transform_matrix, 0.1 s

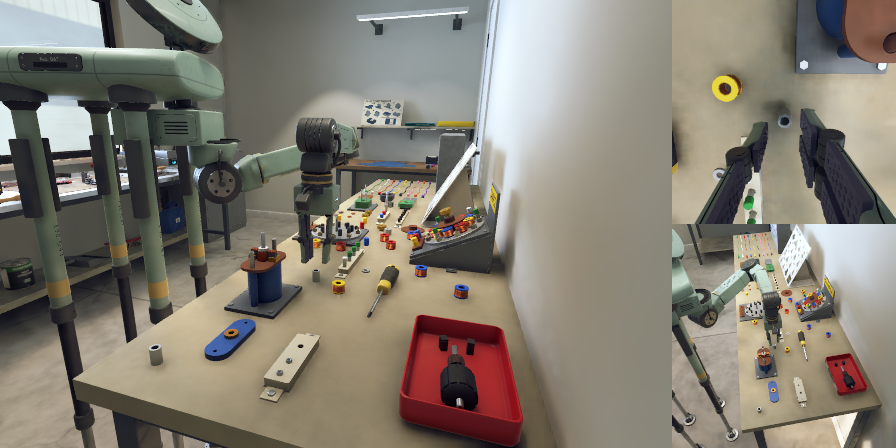R 492 -233 64, -1 0 -100, -94 34 1, 30. Base. Camera 509 -975 331, 3 96 -26, 100 -3 1
matrix: -0.336 -0.942 -0.006 0.492 -0.942 0.336 0.001 -0.233 0.001 0.006 -1.000 0.064; gripper: 0.030
base: 0.000 0.000 0.000

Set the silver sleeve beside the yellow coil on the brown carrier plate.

matrix: -0.336 -0.942 -0.005 0.492 -0.942 0.336 0.001 -0.233 0.001 0.005 -1.000 0.060
